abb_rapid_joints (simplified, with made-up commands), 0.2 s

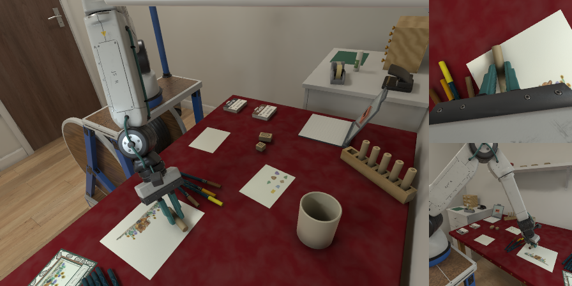R joints 41 37 118 -77 -12 -125, 732 -396 23, 48 -14 -86, -28 -96 0, 17. Camera 1100 -661 569, -50 63 -59, 82 56 -9
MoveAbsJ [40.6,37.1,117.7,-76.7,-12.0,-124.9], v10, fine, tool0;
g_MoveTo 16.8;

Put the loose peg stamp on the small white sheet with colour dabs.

MoveAbsJ [39.6,34.7,118.8,-75.5,-10.3,-123.1], v100, fine, tool0;
g_MoveTo 0.0;
